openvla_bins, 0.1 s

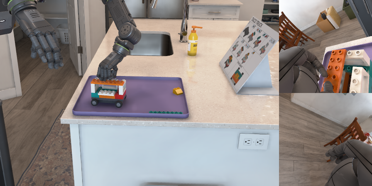R -224 -82 813, -1 92 40, 76 26 -59, 81, tips 13 -10 103, 18 89 104, 3 90 105, -11 90 102, -24 88 86. L -124 -47 1327, -1 92 40, 81 -23 54, 3, tips 14 -28 91, 15 -51 92, 6 -36 63, -8 -34 56, -18 -33 50. Base. Camera 588, 1 -92 -40

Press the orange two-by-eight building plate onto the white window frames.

128 128 128 128 128 128 255 128 128 128 128 128 128 128 128 128 128 128 128 128 128 128 128 129 129 128 128 128 10 128 128 128 128 128 128 128 128 128 128 128 128 128 128 128 128 128 128
